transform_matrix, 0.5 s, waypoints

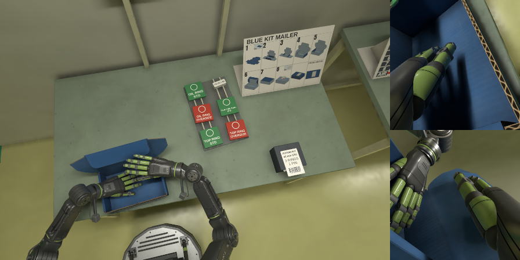R 501 -98 900, 50 57 -65, -1 75 66, 28, tips 56 104 74, 27 143 97, 5 150 106, -18 145 97, -39 123 86. L 434 47 790, 2 4 -100, -22 98 4, 31, tips 56 -104 75, 27 -143 97, 3 -156 98, -18 -144 99, -40 -123 85. Base. Camera 252 -264 1945, 33 -7 -94, -21 -98 0
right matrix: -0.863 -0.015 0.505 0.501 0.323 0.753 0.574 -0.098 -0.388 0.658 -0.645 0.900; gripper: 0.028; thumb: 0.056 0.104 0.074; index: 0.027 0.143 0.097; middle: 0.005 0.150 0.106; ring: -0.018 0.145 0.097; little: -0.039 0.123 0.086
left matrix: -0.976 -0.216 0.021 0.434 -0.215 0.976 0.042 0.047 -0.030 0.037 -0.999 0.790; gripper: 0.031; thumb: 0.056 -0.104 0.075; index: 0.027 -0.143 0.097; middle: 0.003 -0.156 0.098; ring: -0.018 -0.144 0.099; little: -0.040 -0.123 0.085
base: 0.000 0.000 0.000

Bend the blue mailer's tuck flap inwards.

right matrix: -0.866 -0.010 0.500 0.508 0.319 0.758 0.568 -0.098 -0.385 0.652 -0.653 0.893; gripper: 0.030; thumb: 0.056 0.104 0.075; middle: 0.004 0.154 0.101; ring: -0.017 0.145 0.097; little: -0.041 0.123 0.082
left matrix: -0.976 -0.215 -0.033 0.430 -0.217 0.962 0.165 0.059 -0.004 0.168 -0.986 0.769; gripper: 0.016; thumb: 0.055 -0.104 0.074; index: 0.026 -0.136 0.104; middle: 0.008 -0.124 0.124; ring: -0.020 -0.139 0.105
base: 0.000 0.000 -0.001
